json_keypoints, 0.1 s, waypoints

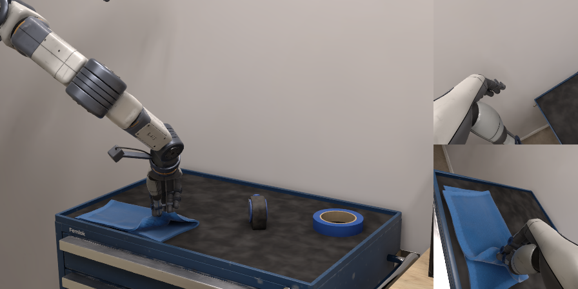R 317 -321 44, 3 4 -100, 75 66 5, 0, tips 13 47 122, 21 44 123, 3 55 128, -13 47 122, -27 49 110. L 488 -96 504, 0 0 -100, -100 0 0, 96, tips 15 12 123, 21 -106 124, 4 -106 125, -13 -107 122, -28 -104 102. Camera -861 -1299 611, 79 55 -26, 57 -82 -1
{"right": {"points": [313.5, -326.0, 164.1, 310.0, -327.6, 43.7, 324.9, -314.4, 44.8], "thumb": [12.6, 46.8, 122.4], "index": [21.2, 43.9, 123.4], "middle": [3.0, 55.4, 128.0], "ring": [-12.8, 47.4, 121.7], "little": [-27.1, 49.0, 109.5]}, "left": {"points": [487.7, -95.7, 623.9, 429.7, -95.8, 503.9, 545.7, -95.6, 503.9], "thumb": [15.0, 12.0, 123.1], "index": [21.1, -105.6, 124.2], "middle": [4.0, -106.2, 125.3], "ring": [-12.6, -106.9, 121.5], "little": [-28.1, -104.4, 102.2]}}

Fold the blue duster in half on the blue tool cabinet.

{"right": {"points": [325.0, -301.6, 175.5, 321.3, -303.0, 55.1, 338.1, -292.0, 56.2], "thumb": [20.5, 78.6, 103.7], "index": [18.0, 27.4, 114.4], "middle": [4.9, 38.5, 119.1], "ring": [-12.7, 47.3, 121.6], "little": [-27.2, 49.8, 109.5]}, "left": {"points": [487.8, -95.6, 624.0, 429.8, -95.7, 504.0, 545.8, -95.5, 504.0]}}
